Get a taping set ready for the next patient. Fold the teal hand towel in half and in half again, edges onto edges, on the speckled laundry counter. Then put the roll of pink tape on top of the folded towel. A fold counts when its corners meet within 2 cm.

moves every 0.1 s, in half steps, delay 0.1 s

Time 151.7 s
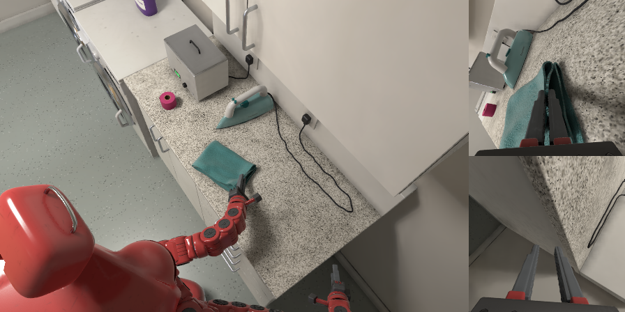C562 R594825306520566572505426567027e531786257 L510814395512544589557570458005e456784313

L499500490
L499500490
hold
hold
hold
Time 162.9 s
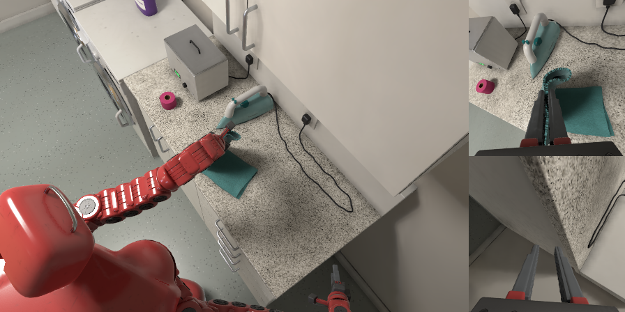C562 R594825306520566572505426567027e531786257 L491770414515577562582526449004e441739352

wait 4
Re501498498 L498502492503500499500e496498499
Re503498499 L500506486504502501500e488504492
L500512474509506501500e485516483
L503518466513508502500e484528470
L508526462515508503500e491540458
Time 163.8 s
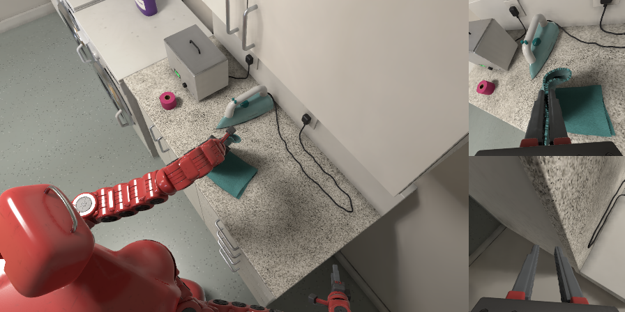C562 R594825306520566572505426567027e531786257 L492771412515574565581529448004e440740351

L514532461515508503500e497544457
R498496499 L519536464515508503500e507550457
L521536468517508504500e512552456
L523540469516506505500e518552454
L523542472514506507500e523552458
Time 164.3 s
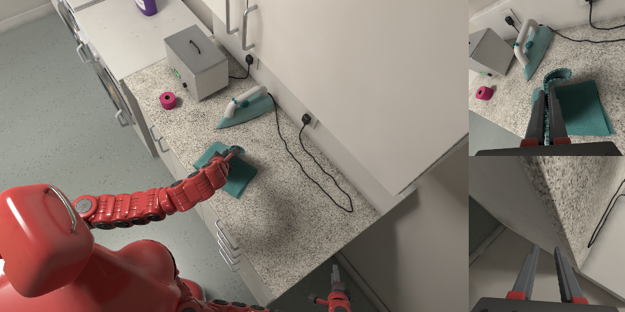C562 R594825306520566572505426567027e531785257 L496780404518566573577537448004e439750341

L523544477512506508500e525552462
L521546478509506508500e525552462
L521546478509506508500e524550463
L519548479511506509500
L519544479512506508500
